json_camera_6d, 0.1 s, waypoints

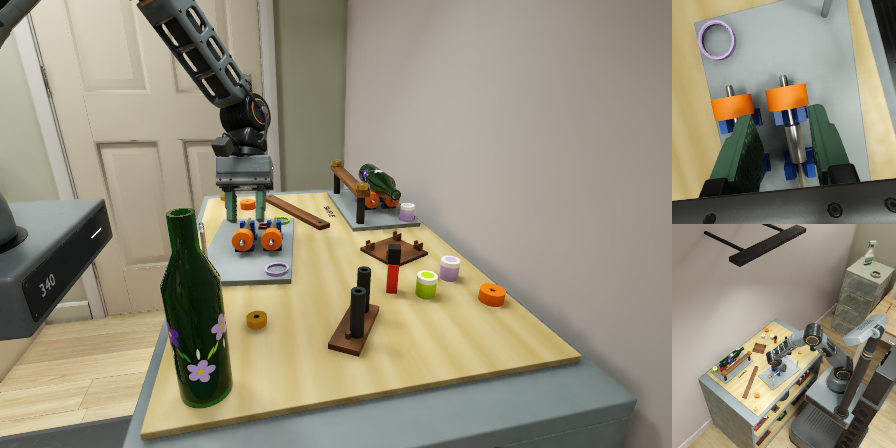R -162 -16 665, 4 99 -14, -100 3 -6, 39. Base. Camera 317, 1 -93 -37
{"arm": {"position": [-0.162, -0.016, 0.665], "rotation": [0.059, -0.137, -0.989, -0.998, 0.028, -0.064], "gripper": 0.039}, "base": [0.000, 0.000, 0.000]}

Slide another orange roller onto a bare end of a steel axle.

{"arm": {"position": [-0.140, -0.044, 0.660], "rotation": [-0.003, -0.002, -1.000, -0.999, 0.049, 0.003], "gripper": 0.050}, "base": [-0.001, 0.000, 0.000]}
